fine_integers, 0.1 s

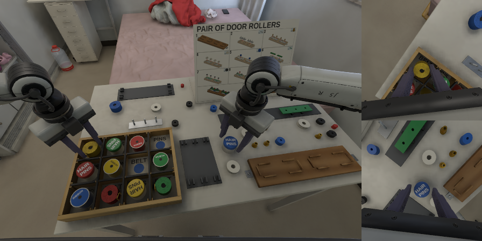R 422 -169 49, 0 0 -100, -77 -64 0, 62. L 395 293 52, 0 0 -100, 81 -59 -1, 46. Base. Head 0 52. Camera 145 0 511, 62 0 -79, 0 -100 0
42153,-16861,4906,28440,-13314,41,6185,39538,29260,5215,-27987,-14159,27,4644,0,0,0,9,9067

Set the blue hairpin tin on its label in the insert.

42145,-16849,4508,28458,-13316,52,6185,39545,29272,4036,-27971,-14203,24,4054,-1,2,-3,14,9063
